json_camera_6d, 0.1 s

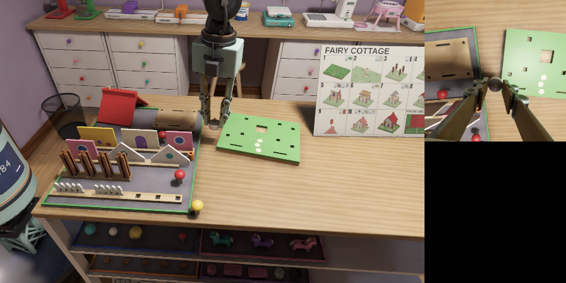R 8 -74 812, -3 76 65, 96 22 -20, 35. Camera 578, 2 -75 -66
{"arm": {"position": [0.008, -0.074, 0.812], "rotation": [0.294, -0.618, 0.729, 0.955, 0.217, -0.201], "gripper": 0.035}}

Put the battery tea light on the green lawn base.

{"arm": {"position": [0.069, -0.089, 0.823], "rotation": [0.277, -0.626, 0.729, 0.961, 0.194, -0.199], "gripper": 0.026}}
